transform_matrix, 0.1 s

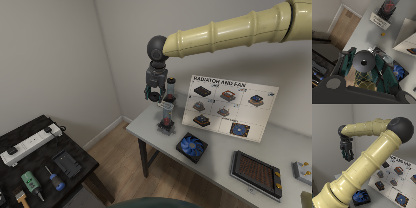R 625 33 234, 17 8 -98, -24 -96 -12, 53. Base. Camera 135 4 588, 77 4 -64, 5 -100 0
matrix: 0.957 -0.238 0.167 0.625 -0.255 -0.963 0.084 0.033 0.140 -0.123 -0.982 0.234; gripper: 0.053
base: 0.000 0.000 0.000

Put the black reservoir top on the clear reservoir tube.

matrix: 0.991 0.112 0.069 0.622 0.110 -0.993 0.037 0.007 0.072 -0.029 -0.997 0.243; gripper: 0.043
